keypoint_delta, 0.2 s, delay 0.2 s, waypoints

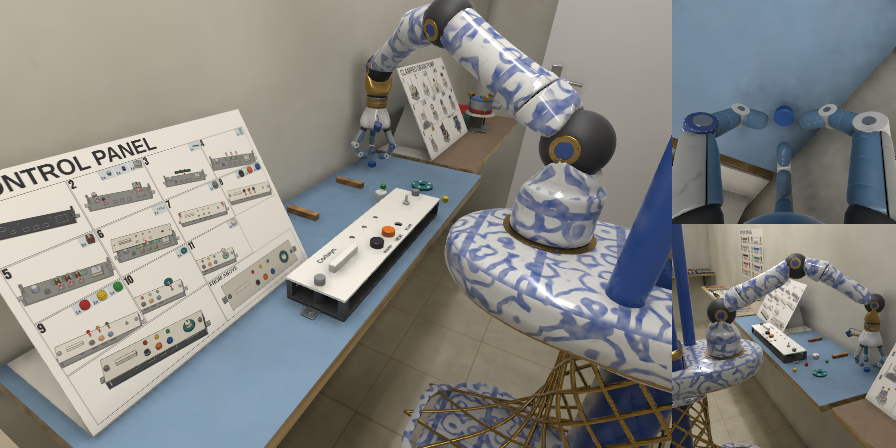R 123 401 1171, 0 100 0, -86 0 51, 39, tips 0 -27 132, 24 13 132, -24 14 132. Base. Camera 433, 2 48 88, 100 -3 0

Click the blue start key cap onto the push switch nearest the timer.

R501515499494500503503499498t500502500i497499499m503498499 B500500500
